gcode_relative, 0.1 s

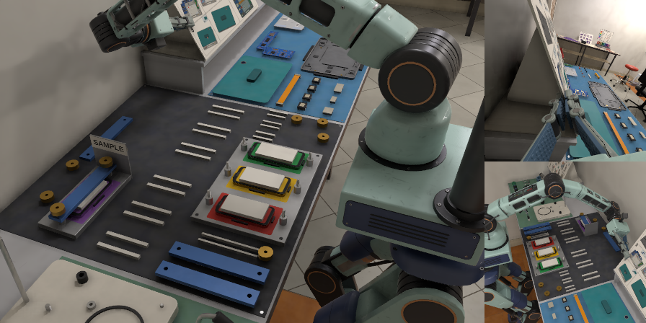R 627 -321 978, -13 -95 -27, -87 -3 50, 2. Base. Camera 22 748 1477, 30 -73 -62, -92 -38 0

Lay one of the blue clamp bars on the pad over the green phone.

G91 G1 X0.0 Y0.0 Z0.0 A-0.1 B-0.1 C-0.1 S20.2
